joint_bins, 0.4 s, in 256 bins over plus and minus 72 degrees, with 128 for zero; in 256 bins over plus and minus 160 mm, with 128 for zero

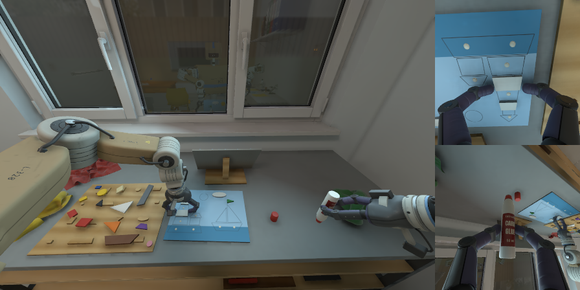R joints 113 65 -103 129 -47 -6 21, 440 -219 193, 50 48 -72, -68 73 1, 19, tips 0 -17 146, 0 18 146. L joints 99 28 -115 94 -67 1 78, 429 246 8, 6 1 -100, -22 98 0, 45, tips 0 32 130, 0 -30 131. Torso joints 416. Base. Head 14 31. Camera 117 21 548, 82 21 -52, 25 -97 0

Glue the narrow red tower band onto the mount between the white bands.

128 128 128 128 128 128 128 7 128 128 128 128 128 128 132 129 129 131 125 131 125 89 128 126 128 128 130 128 128 128 128 128 128 128
